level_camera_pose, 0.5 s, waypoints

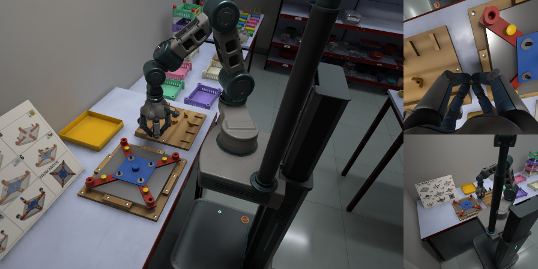R -125 688 829, 0 100 0, -98 0 -21, 11, tips 0 -13 158, 15 0 157, 0 17 158, -15 0 158. Base. Camera 754, 6 63 77, 100 -9 0
R469672457500600500402500479011t500500500i500500500m500500500r500500500 B500500500

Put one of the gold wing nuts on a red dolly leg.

R452671430500600500420500440000t500510495i490500495m500485493r514500493
